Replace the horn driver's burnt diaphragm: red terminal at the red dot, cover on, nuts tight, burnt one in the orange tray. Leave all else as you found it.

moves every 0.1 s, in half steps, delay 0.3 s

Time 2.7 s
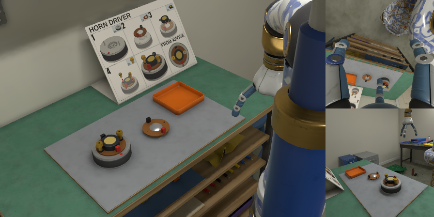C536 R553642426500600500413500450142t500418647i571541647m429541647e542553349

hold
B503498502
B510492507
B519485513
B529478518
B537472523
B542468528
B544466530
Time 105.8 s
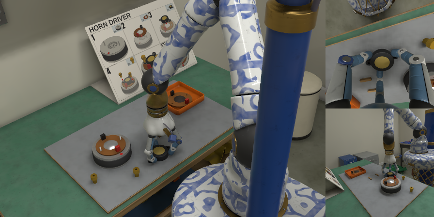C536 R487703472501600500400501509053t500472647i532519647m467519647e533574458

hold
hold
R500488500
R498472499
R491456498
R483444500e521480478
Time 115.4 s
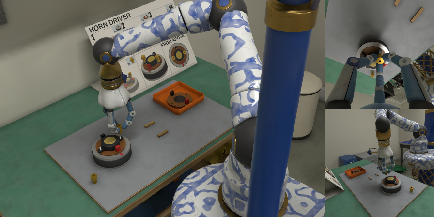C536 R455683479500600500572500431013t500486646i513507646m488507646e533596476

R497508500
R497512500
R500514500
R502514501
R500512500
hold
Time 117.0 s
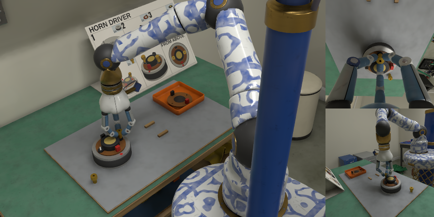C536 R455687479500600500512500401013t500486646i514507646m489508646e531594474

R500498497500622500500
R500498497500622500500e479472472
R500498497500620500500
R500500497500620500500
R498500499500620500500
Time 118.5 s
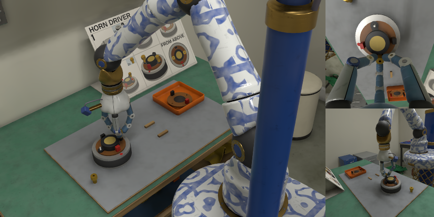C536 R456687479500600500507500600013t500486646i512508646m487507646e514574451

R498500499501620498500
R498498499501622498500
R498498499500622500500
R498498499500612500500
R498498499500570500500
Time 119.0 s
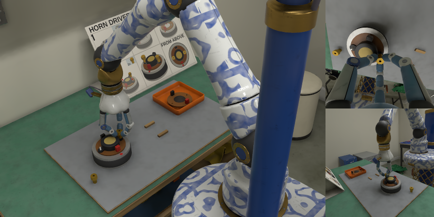C536 R455687479500600500593500538013t500486646i513508646m488508646e507572445

R500498500501526498500
hold
hold
R500498500500498500500t501506497i489495494m510495495
R501498498500488500500t500502499i496498498m504498498e510500507
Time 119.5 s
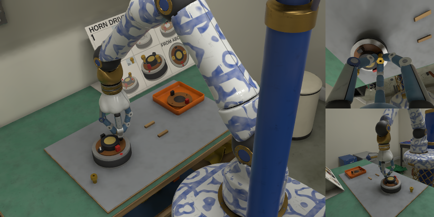C536 R455687479500600500596500473013t500487646i513508646m488508646e503572439

R503498500500448500500t500499500i501500500m499500500
R502498501499406502500t500499500i501500500m499501500
R500498500499384502500t500498500i501501500m499502500
R500500500500380500500t500498500i502501500m499502500
R500500500500380500500t500497500i503501500m498502500e524506528
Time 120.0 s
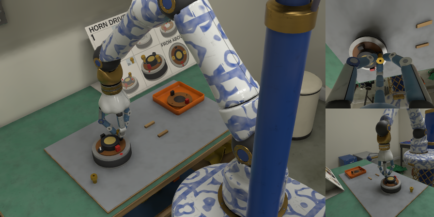C536 R455687479500600500600500499016t500485646i514509647m486508647e504572441

R502500501500380500500i502501500
R502500501499380502500
R501500498499380502500t500499500m499500500
R500500500500380500500t500498500m499500500e526512532
R500500500500380500500m499500500
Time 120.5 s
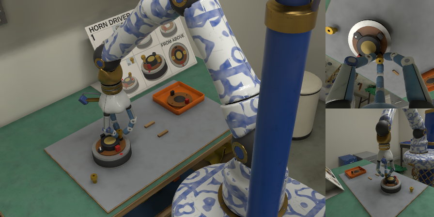C536 R456687480500600500546499589022t500482646i517510647m484511647e510573447

R500500500498380499500m499500500
R500500500498380499500
R502500501500380500500
R502500501499380502500e528520533
R500500500500380500500
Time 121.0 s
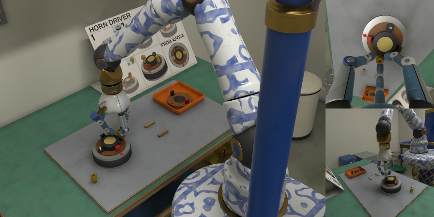C536 R455687479500600500441500581024t500480646i517511647m483511647e516576455

R500500500500380500500
R500500500498380499500e523528532
R500500500498380499500
R500500500500382500500
R500500500500382500500e521530528
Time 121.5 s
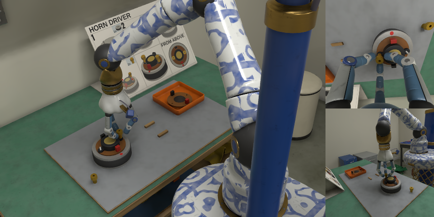C536 R455687479500600500402500483024t500480646i517511647m483511647e523581462

R500500500500380500500
R500500503500380500500
R500500500500380500500e518534526
R501500498500380500500
R500500500500380500500
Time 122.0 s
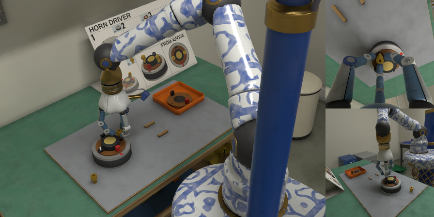C536 R455687480500600500471500404024t500480646i517511647m483511647e528589470

R498500499500388500500e512532521
R500500500500430500500
R502500501500474500500
hold
hold
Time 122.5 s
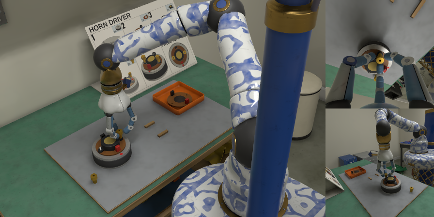C536 R455687479500600500568500427024t500480646i517511647m483511647e532597476

Rt500502500i498498500m503498500
R500500500500502500500t500504500i496497500m504497500
R500500500500504500500t500504500i496497500m504497500
R500500500500504500500t500504501i496497500m505497500
R500500500500504500500t500504501i495497500m501499500
Rt500505500i499500500
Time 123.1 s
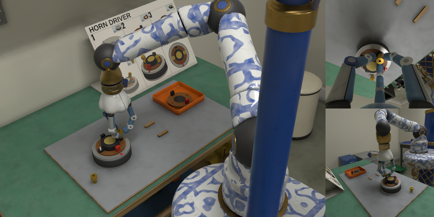C536 R455687479500600500571500430019t500482646i515509647m485509647e533598477

R500500500500504500500t500503498i495497497m506496497
R500500500500512500500t500506496i490494494m512493494
R500500500500550500500t500509495i487492492m515491492
R500500500500594500500
R500498500500616500500t500509495i486493492e487470481
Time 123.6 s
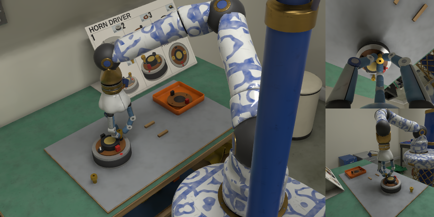C536 R455687479500600500568500427015t500485647i513508647m486508647e532598477

R500498500500620500500t500510495i485493492m514491492
R500500500500620500500
R500498500500620500500e483470475
R500498500500620500500
R500498500500620500500
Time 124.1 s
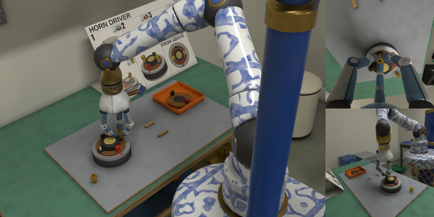C536 R455687479500600500486500401013t500486646i513507647m488508647e530592473

R500498500501620498500e480472473
R500498500500618500500
R500498500500618500500
R501498498500620500500
R498498499500620500500e479478472
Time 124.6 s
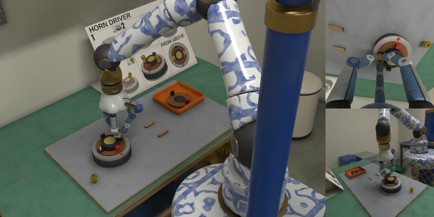C536 R455687480500600500405500469013t500486646i513506647m488508647e525584465

R498498499500618500500
R498498499500618500500
R498498499500620500500i485495492m513491492
R498498499500620500500e480486473
R500498500501620498500
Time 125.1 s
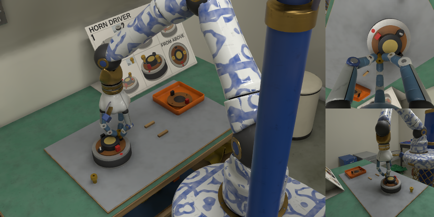C536 R456687480500600500429500570013t500485646i513506646m488508647e519577458

R500498500501620498500
R498498499500620500500
R498498499502618501500e482492477
R500498500500618500500
R500498500500618500500i487492493m515492492
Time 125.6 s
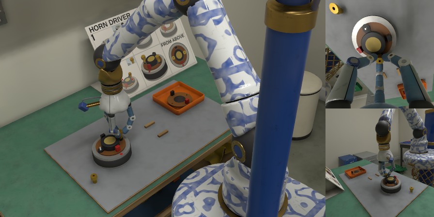C536 R456687479500600500531500595013t500486646i512508646m487507647e512574450

R498498499501620498500
R500498497501620498500
R500498500500610500500
R500498500500570500500i485493492m514490492
hold
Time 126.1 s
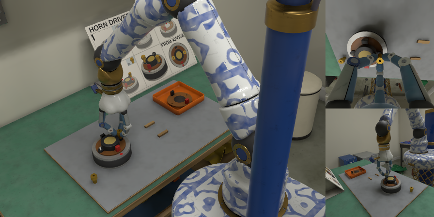C536 R456687479500600500599500515013t500486646i513507647m487508647e506572443

R500498500500504500500
hold
Rt500508496i488495494m511493494
Rt500503499i496498498m504498498
R500498500500490500500t500499500i501500500m499500500
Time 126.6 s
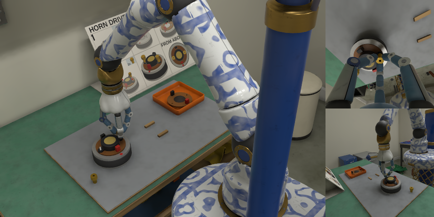C536 R456687480500600500596500473013t500486646i513507647m487508647e503572440

R500498500500448500500t500499500i501501500m499500500e512500514
R500500500500404500500t500498500i501501500m499500500
R500500500500384500500t500497500i502500500m498501500
R501500498500380500500t500495499i504501499m496503499e525506526
R501500498500380500500t500497500i503502499m497502499
R502500501499380502500t500498500
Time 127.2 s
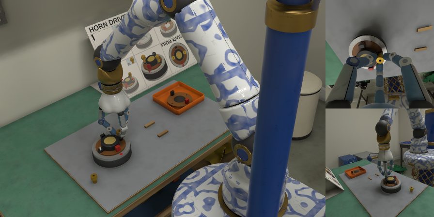C536 R456687480500600500600500509017t500484647i515509647m486508648e505572442

R500500500499380502500
R500500500500380500500
R502500501500380500500e526512532
R502500501500380500500
R502500501498382499500
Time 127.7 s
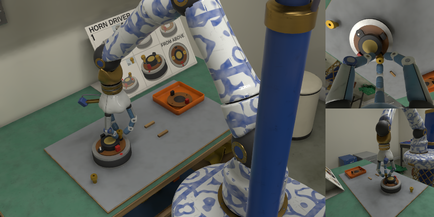C536 R455687479500600500536500593025t500480646i518511646m482511647e511573449

R498500499498382499500
R500500500499380502500e527520535
R502500501499380502500
R502500501500380500500
R498500499500380500500
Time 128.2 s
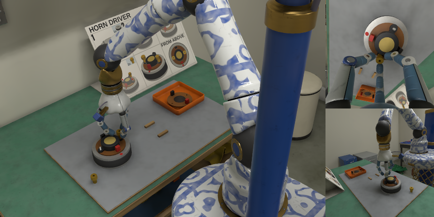C536 R455687479500600500433500574025t500480646i518511646m482511647e517577456

R500500500498380499500e523528532
R500500500500380500500i500499500
R500500500500380500500
R500500500500380500500e520532530
R500500500500380500500
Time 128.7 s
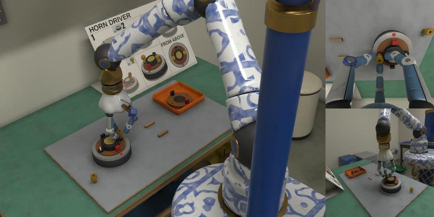C536 R456687479500600500404500472025t500480646i518511646m482511647e524583464

R502500501500380500500
R500500500500380500500e517534525
R500500500500380500500
R500500500500380500500e515536523
R498500499500388500500
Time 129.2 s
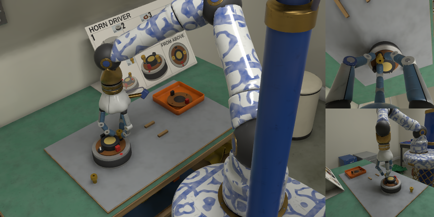C536 R456687479500600500482500402025t500480646i518510646m482511647e529590472

R500500500500430500500
R500500500500474500500
hold
R500500500
Rt500502500i498499500m502498500
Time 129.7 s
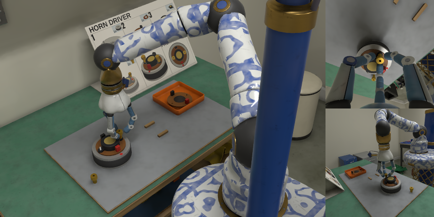C536 R455687480500600500571500429025t500480646i518510646m482511647e533598477

Rt500505500i496498500m504497500
R500498500500502500500i496498500m504497500
R500500500500504500500t500505500i496498500m505497500
R500500500500504500500t500505500i496498500m505497500
R500500500500504500500t500501500i499500500m502499499
Rt500504498i494497497m506496496
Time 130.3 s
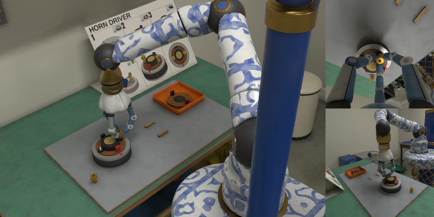C536 R455687479500600500571500430018t500484646i515508647m485508647e533598477

R500500500500504500500t500508496i489494494m511493493
R500500500500512500500t500510494i486492491m515491491
R500500500500550500500t500508496i489494494m512493494
R500498500500594500500t500506497i491496496m509493495e492478487
R500498500500616500500t500507497i490496496m510493495
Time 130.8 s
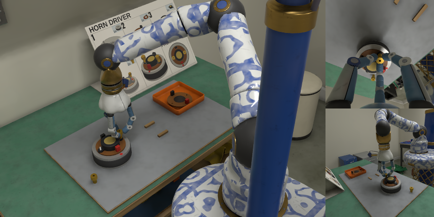C536 R455687479500600500569500428014t500486647i514507646m487508647e532598477

R500498500500618500500t500508496i489495494m511492493
R500498500500618500500t500509496i487494493m512491493e484468478
R500498500500620500500t500510495m513491492
R500498500500620500500
R500498500501620498500e480472473
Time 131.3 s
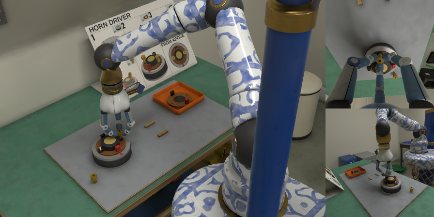C536 R456687479500600500497500400013t500486646i514507646m487508647e530592473

R500498500501620498500
R500498500500620500500
R498498499502620501500
R500498500500618500500e480478473
R500498500500618500500
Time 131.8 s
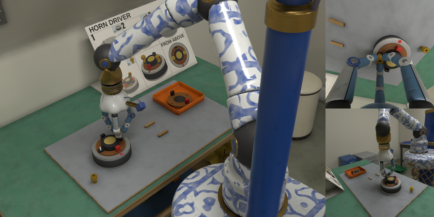C536 R456687479500600500409500458013t500486646i513507646m488508646e525584466

R500498500500620500500
R498498499500620500500m512491493e479482472
R500498500500620500500
R500498500500620500500
R500498500501620498500
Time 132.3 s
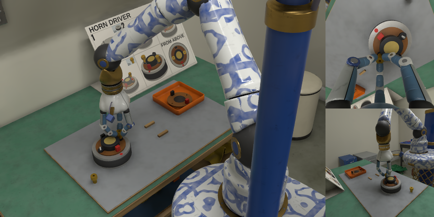C536 R456687479500600500422500562013t500486646i513507646m487508646e519577458

R500498500501618498500e479488475
R500498500502618501500
R500498500502620501500
R500498500500618500500
R500498500498618499500
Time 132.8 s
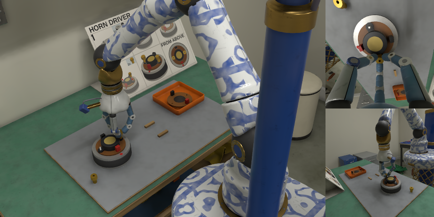C536 R455687479500600500520500598013t500486646i513507646m487508647e512574450

R501498498501620498500e481496476
R500498497501620498500
R500498497500612500500
R498498499500570500500
hold
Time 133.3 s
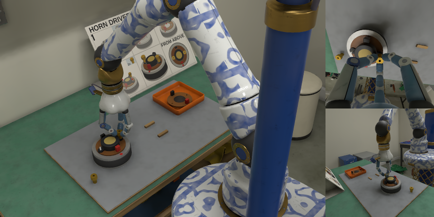C536 R456687480500600500596500526013t500486646i513507646m487507646e507572443

hold
hold
Rt500505498i493497497m506495497
R500498497500488500500t500501500i499500500m501500500
R500498497500448500500t500499500i501500500m499500500
R500500500500404500500t500498500i501501500m499501500
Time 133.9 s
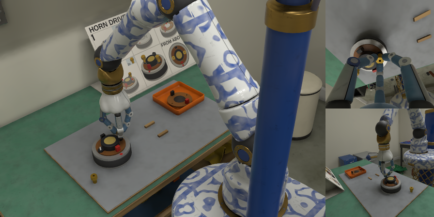C536 R456687480500600500596500473013t500486646i513507646m487508646e504572440

R500500500500382500500t500498499i501500499m498501499e524504528
R500500500500378500500t500497499i502501499m497502499
R502500501500380500500t500497500m497502500
R500500500500380500500i502501500
R500498500499380502500e526508529
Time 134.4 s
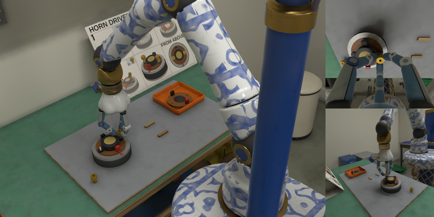C536 R455687479500600500595500531018t500484646i515509647m485509647e507572443

R502500501497380500500t500499500
R502500501500380500500
R500500500500380500500e525514531
R501500498500380500500t500499501
R502500501500380500500
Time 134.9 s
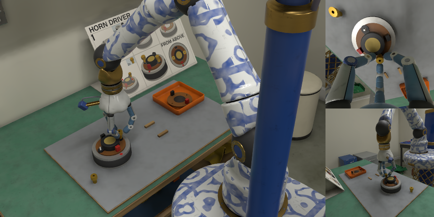C536 R456687479500600500515500599023t500481646i517510646m483510647e513574451

R500500500498380499500
R500500500498380499500e525524533
R500500500500380500500
R500500500500380500500
R500500500498380499500e523526532
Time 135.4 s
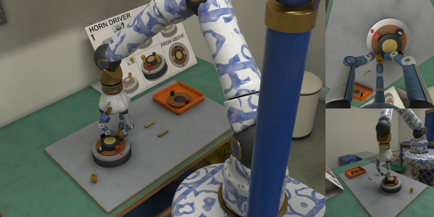C536 R456687479500600500418500557024t500480647i517510646m483510647e519578458

R500500500498380499500
R502500501500380500500
R500500500500380500500e523532529
R500500500500380500500
R500500500500380500500
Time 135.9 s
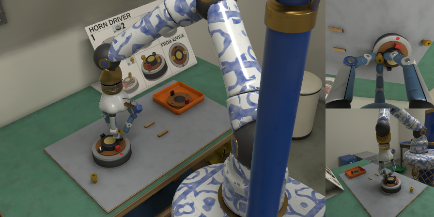C536 R456687479500600500412500452025t500480647i518510646m483510647e525584466

R500500500500380500500
R500500500498380499500e515536526
R500500500498380499500
R500500500500388500500
R498500499500430500500
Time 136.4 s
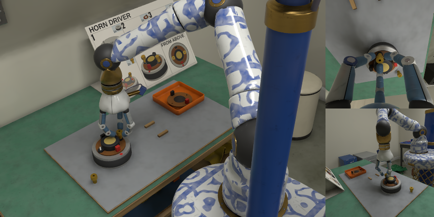C536 R456687479500600500504500400025t500480647i518510646m483510647e530592473

R500500500500474500500e505512506
hold
hold
R501498498500502500500t500504500i498499501m503498500
R500500500500504500500t500506500i496498501m505497500
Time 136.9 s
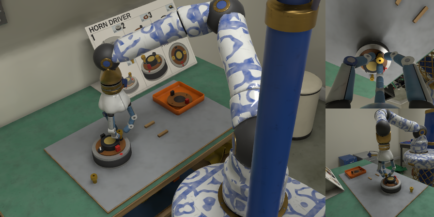C536 R455687479500600500572500431025t500480647i518510646m483510647e532599477

R500500500500504500500t500506500i496498500
R500500500500504500500t500506500i495497500m505497500
Rt500501499i495497499m501499499
R500500500500504500500t500503499i498499499m503498499
Rt500507496i493497496m508495495
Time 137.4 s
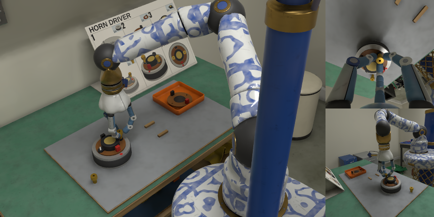C536 R455687479500600500571500429017t500484647i515508647m486509647e533599477

R500500500500512500500t500511495i489494494m513492493
R500500500500550500500i490495494m511493494
R501498498500594500500t500509496
R501498498500616500500t500509496i489495494m511492494e490470480
R501498498500620500500t500510495i488495494m512491493
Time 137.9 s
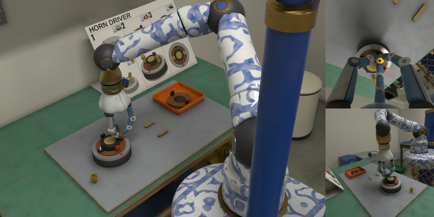C536 R455687480500600500567500426013t500486647i513507647m487508647e532598477

R498498499500620500500t500512495i486494493m513490492
R498498499500620500500m514490492e482468477
R498498499500618500500
R500498500500618500500t500512494i485495492m513490492e482472474
R498498499500620500500
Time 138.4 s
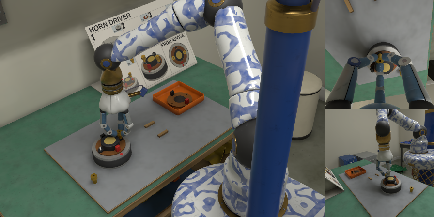C536 R456687480500600500474500403013t500486647i513506646m488508647e529590471

R498498499500620500500
R498498499500618500500e479476475
R498498499500620500500
R500498500500620500500
R500498500501620498500i485496493
